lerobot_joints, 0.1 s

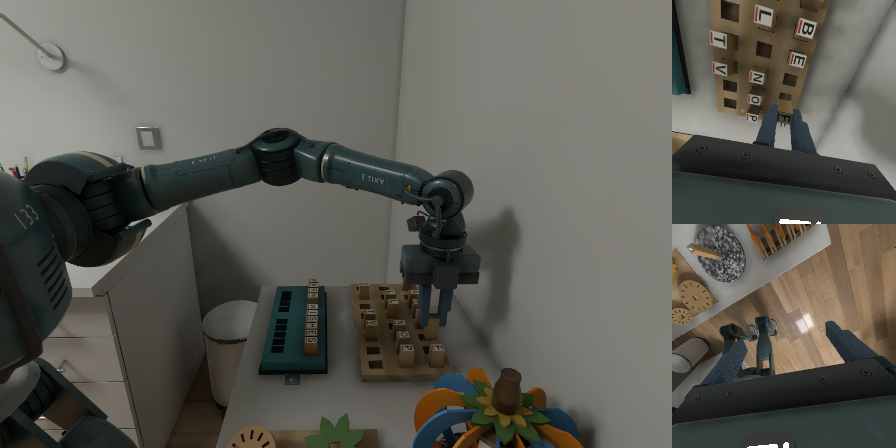R joints 163 57 -135 95 -55 108 -152, 373 -361 290, 0 0 -100, 0 -100 0, 110. L joints 106 31 -115 56 -69 84 -55, 604 283 65, 0 -1 -100, 97 26 0, 19. Torso joints 265. Base. Camera 564 -266 432, -20 91 -36, 97 22 1
{"right_j1.pos": 162.8, "right_j2.pos": 56.8, "right_j3.pos": -135.3, "right_j4.pos": 94.7, "right_j5.pos": -54.6, "right_j6.pos": 107.9, "right_j7.pos": -151.6, "right_grip.pos": 100, "left_j1.pos": 106.2, "left_j2.pos": 31.0, "left_j3.pos": -114.9, "left_j4.pos": 55.6, "left_j5.pos": -68.7, "left_j6.pos": 84.4, "left_j7.pos": -54.6, "left_grip.pos": 17, "t1.pos": 264.9, "forward.pos": 0.0, "left.pos": 0.0, "turn_left.pos": 0.0}

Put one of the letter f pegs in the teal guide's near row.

{"right_j1.pos": 162.9, "right_j2.pos": 56.6, "right_j3.pos": -135.2, "right_j4.pos": 94.6, "right_j5.pos": -54.5, "right_j6.pos": 108.0, "right_j7.pos": -151.5, "right_grip.pos": 100, "left_j1.pos": 111.7, "left_j2.pos": 35.7, "left_j3.pos": -117.2, "left_j4.pos": 63.8, "left_j5.pos": -67.4, "left_j6.pos": 85.2, "left_j7.pos": -52.1, "left_grip.pos": 9, "t1.pos": 264.2, "forward.pos": 0.0, "left.pos": 0.0, "turn_left.pos": 0.0}
